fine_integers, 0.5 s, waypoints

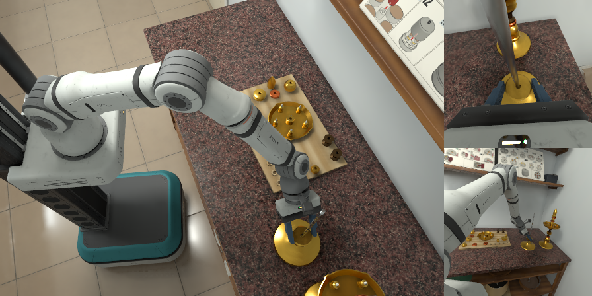R 678 -320 94, 14 -65 -75, -98 -22 0, 57. Base. Camera 456 -515 1060, 2 45 -89, 100 -8 -2
67793,-31995,9416,20118,-16145,7648,5678,0,0,0

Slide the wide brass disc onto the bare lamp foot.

67616,-31909,5794,20117,-16143,7641,4601,-16,0,0
